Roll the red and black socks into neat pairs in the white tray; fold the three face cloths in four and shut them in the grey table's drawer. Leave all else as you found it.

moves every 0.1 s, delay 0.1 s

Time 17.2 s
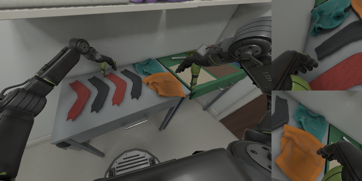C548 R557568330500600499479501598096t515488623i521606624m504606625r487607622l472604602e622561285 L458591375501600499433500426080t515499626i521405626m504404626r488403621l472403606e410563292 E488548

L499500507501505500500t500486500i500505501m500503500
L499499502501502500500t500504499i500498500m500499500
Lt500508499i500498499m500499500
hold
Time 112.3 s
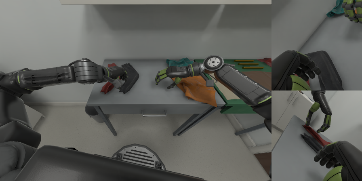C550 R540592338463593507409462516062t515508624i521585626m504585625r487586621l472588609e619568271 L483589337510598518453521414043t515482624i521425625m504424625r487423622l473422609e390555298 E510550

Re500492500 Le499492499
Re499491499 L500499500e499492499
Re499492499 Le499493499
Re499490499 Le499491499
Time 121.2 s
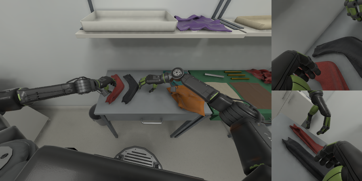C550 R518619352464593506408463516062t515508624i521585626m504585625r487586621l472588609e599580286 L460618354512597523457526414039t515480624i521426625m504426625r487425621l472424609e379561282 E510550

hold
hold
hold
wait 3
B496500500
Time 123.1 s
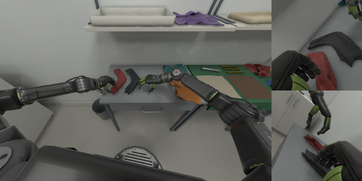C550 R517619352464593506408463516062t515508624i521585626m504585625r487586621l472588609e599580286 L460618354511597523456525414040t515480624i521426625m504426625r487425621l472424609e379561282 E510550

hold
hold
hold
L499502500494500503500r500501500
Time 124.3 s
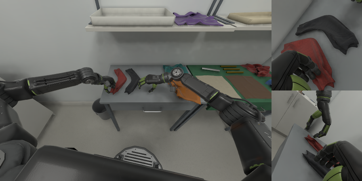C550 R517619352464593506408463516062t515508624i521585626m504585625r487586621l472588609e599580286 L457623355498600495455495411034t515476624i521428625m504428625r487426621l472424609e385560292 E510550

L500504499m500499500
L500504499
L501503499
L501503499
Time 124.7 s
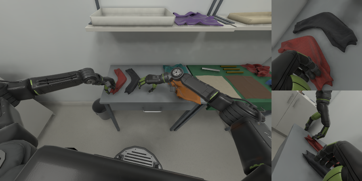C550 R517619352464593506408463516062t515508624i521585626m504585625r487586621l472588609e599580286 L457625355498600495455494411037t515479624i521428625m504427625r487427621l472424609e385560292 E510550

L501503499
L500502499
L501501499
hold
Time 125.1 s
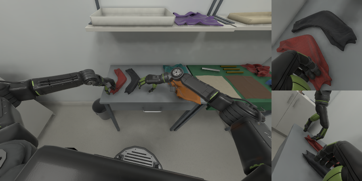C550 R517619352464593506408463516062t515508624i521585626m504585625r487586621l472588609e599580286 L457627355498600495455494411037t515479624i521428625m504427625r487427621l472424609e386561292 E510550

L501499499500500501500
hold
hold
hold
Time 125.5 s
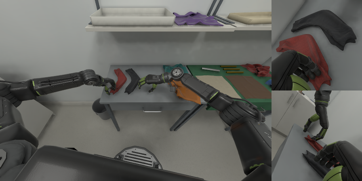C550 R517619352464593506408463516062t515508624i521585626m504585625r487586621l472588609e599580286 L457627355497600495455494411037t515479624i521428625m504427625r487427621l472424609e386561292 E510550

hold
hold
L500498499
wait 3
L500499497
L500499495
L500499493
L499498492
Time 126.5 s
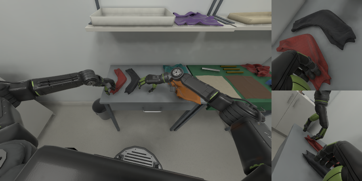C550 R517619352464593506408463516062t515508624i521585626m504585625r487586621l472588609e599580286 L457627353497600495455494411037t515479624i521428625m504427625r487427621l472424609e385561291 E510550

L499498492
L499499491
L499499491
L498499491
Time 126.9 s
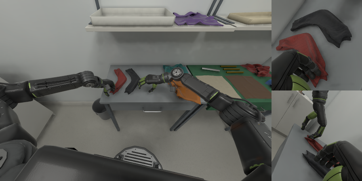C550 R517619352464593506408463516062t515508624i521585626m504585625r487586621l472588609e599580286 L456627350497600495455494411037t515479624i521428625m504427625r487427621l472424609e383561289 E510550

L499499491
L499499492
L500499493
L500499494
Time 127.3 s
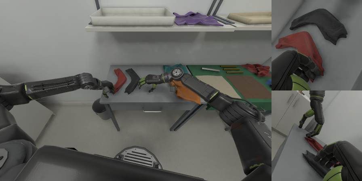C550 R517619352464593506408463516062t515508624i521585626m504585625r487586621l472588609e599580286 L455627347497600495455494411037t515479624i521428625m504427625r487427621l472424609e382560287 E510550

L500499496
hold
hold
L501495499501500499500
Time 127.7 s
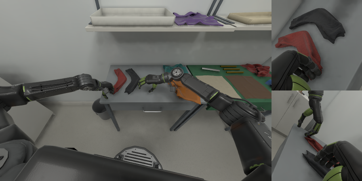C550 R517619352464593506408463516062t515508624i521585626m504585625r487586621l472588609e599580286 L455627346497600495455494411037t515479624i521428625m504427625r487427621l472424609e382560286 E510550

L501492500
L501492500501500500500
L501494500501500500500
L502496503
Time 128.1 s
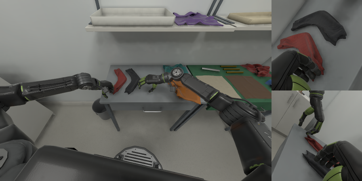C550 R517619352464593506408463516062t515508624i521585626m504585625r487586621l472588609e599580286 L455624346498600496455496411037t515479624i521428625m504427625r487427621l472424609e381560286 E510550

L502498506
L503499509
L504499511
L504498513
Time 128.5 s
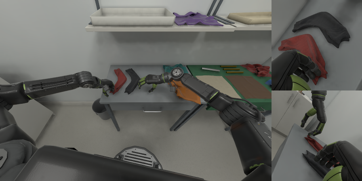C550 R517619352464593506408463516062t515508624i521585626m504585625r487586621l472588609e599580286 L456624350498600496455496411037t515479624i521428625m504427625r487427621l472424609e383560288 E510550

L504498512e506499509
L503498509e505496508
L502499506e503498505
hold
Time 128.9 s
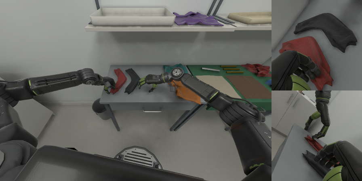C550 R517619352464593506408463516062t515508624i521585626m504585625r487586621l472588609e599580286 L457624355498600496455496411037t515479624i521428625m504427625r487427621l472424609e385559292 E510550

L501500500
L500501499
L500502499499500501500
L500503499
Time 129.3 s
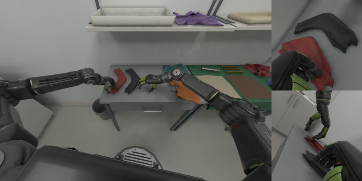C550 R517619352464593506408463516062t515508624i521585626m504585625r487586621l472588609e599580286 L457625355498600496455495411037t515479624i521428625m504427625r487427621l472424609e386560292 E510550

L501503499499500501500
L501504499498500501500
L501504499
hold
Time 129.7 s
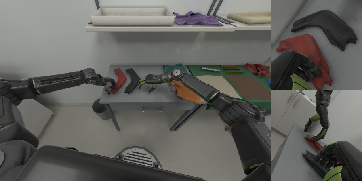C550 R517619352464593506408463516062t515508624i521585626m504585625r487586621l472588609e599580286 L457627355496600493455492411037t515479624i521428625m504427625r487427621l472424609e386560293 E510550

hold
hold
L501499498
L500499497
L500499495
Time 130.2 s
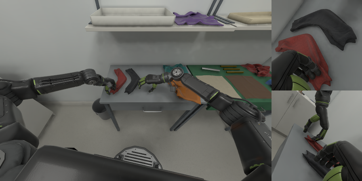C550 R517619352464593506408463516062t515508624i521585626m504585625r487586621l472588609e599580286 L457627355497600493455493411037t515479624i521428625m504427625r487427621l472424609e386560293 E510550

L500499494
L499499494
L499499494
L499498494
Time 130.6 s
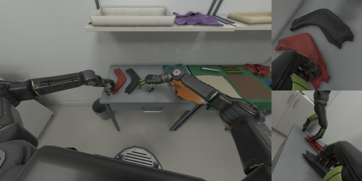C550 R517619352464593506408463516062t515508624i521585626m504585625r487586621l472588609e599580286 L457627352497600493455493411037t515479624i521428625m504427625r487427621l472424609e385560291 E510550

L500498495
L500499495
L500499496
L500499497
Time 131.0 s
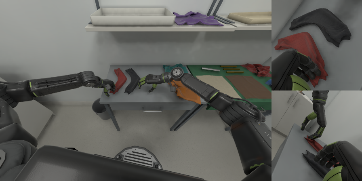C550 R517619352464593506408463516062t515508624i521585626m504585625r487586621l472588609e599580286 L456627351497600493455493411037t515479624i521428625m504427625r487427621l472424609e384560290 E510550

hold
hold
hold
L501497499
L501495500
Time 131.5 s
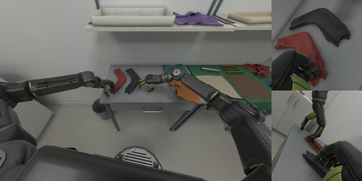C550 R517619352464593506408463516062t515508624i521585626m504585625r487586621l472588609e599580286 L456627351497600493455493411037t515479624i521428625m504427625r487427621l472424609e384560290 E510550

L501495502
L501497504
L503499506
L503499507
